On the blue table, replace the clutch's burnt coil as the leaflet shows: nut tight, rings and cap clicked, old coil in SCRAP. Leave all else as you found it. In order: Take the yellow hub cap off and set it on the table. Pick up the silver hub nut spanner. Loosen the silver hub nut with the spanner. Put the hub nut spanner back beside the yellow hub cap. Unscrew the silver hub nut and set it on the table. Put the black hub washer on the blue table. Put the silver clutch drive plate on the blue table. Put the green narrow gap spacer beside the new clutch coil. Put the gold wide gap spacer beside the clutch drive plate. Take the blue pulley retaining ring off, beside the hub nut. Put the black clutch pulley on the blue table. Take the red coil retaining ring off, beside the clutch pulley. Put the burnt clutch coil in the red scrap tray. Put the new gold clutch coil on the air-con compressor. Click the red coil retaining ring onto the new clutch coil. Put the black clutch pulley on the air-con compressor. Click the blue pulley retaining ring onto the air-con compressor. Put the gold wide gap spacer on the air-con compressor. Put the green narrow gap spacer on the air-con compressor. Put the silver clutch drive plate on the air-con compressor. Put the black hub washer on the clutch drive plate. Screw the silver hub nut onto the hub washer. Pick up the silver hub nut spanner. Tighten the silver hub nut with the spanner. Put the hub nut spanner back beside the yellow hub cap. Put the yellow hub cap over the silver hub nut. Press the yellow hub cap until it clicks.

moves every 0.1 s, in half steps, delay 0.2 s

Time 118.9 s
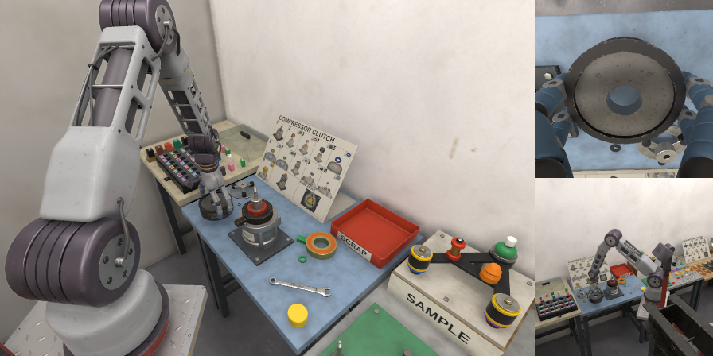C534 R446662448500600500438500579107t519439648i518562647m482562647r482440647e441514404

R500520500t499530500i500452497m500453497r500547496
Rt500510501i500483502m500484502r500516502
Rt500499500i500500501m500500501r500500501
Ri500501500m500501500r500499500
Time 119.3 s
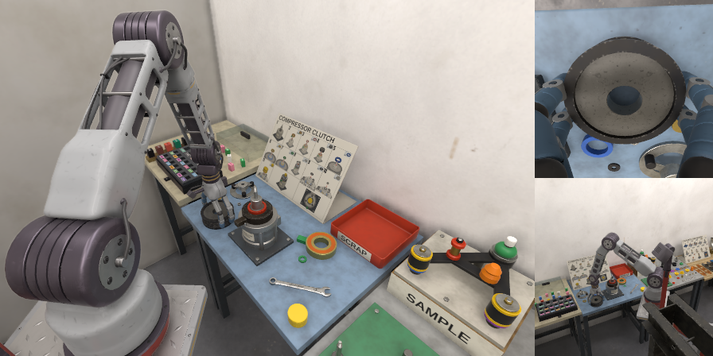C534 R446670448500600500438500579107t519439647i518563647m482562647r482439647e441521409

hold
Rt500500501i500500501m500500501
Rt500498500i500502500m500502500r500498500
Rt500493500i500506500m500506500r500493500
Rt499493499m500506500r500492500
Rt499496500i500503500m500503500r500496500
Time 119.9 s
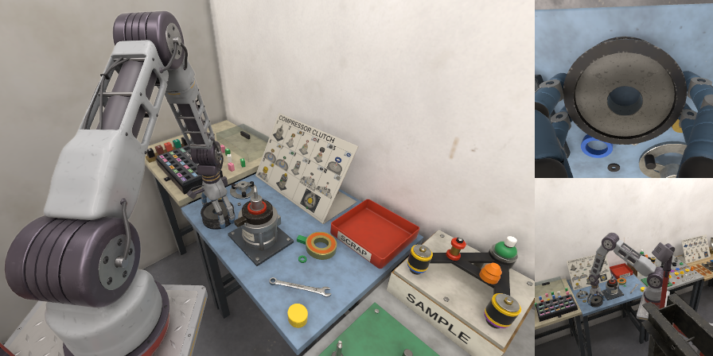C534 R446670448500600500438500579115t520435647i518567647m482566647r482436647e441521409

Rt499500500
R500498500i500499500
R500494500
R500486500
R500474498
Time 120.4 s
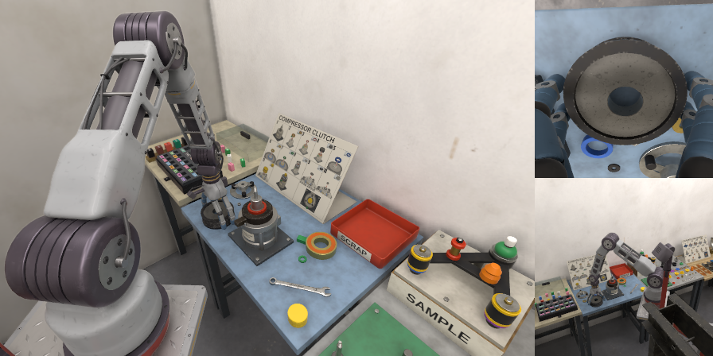C534 R446670448500600500438500579125t518430647i518571647m482570647r482430647e441521409

R500462498
R500446500
R502432500t500501500i500498500m500499500r500501500
R502418498t500504500i500495500m500496500r500504500
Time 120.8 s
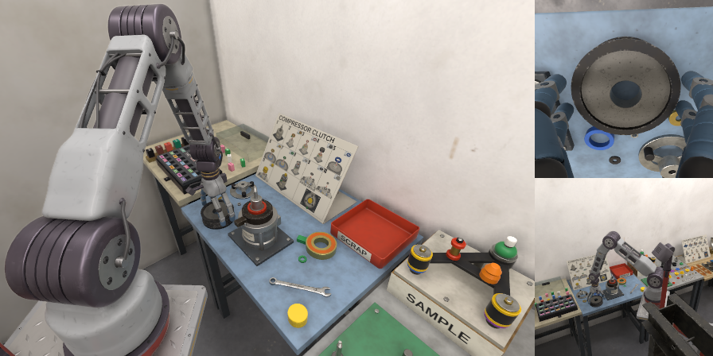C534 R446665448500600500438500579124t518430647i518570647m482570647r482430647e441517406

R503410496t500508500i500492500m500493500r500507500
R505406495t500510500i500490500m500490500r500510500
R507404495t500509499i500490499m500490499r500510499
R507404493t500506499i500490499m500490499r500510499
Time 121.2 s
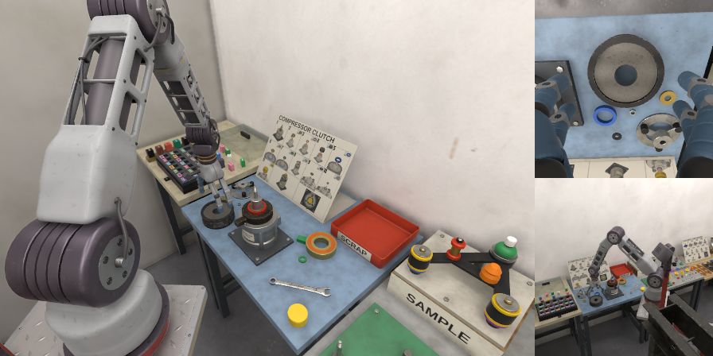C534 R446649448500600500438500579114t518434647i518565647m482566647r482434647e440505397

R510406492t500505500i500489500m500490500r500510500
R521414486t500505500i500489500m500490500r500510500
R531424477t500507500i500489496m500489497r500511497
R545438466t500508500i500489491m500489492r500511492
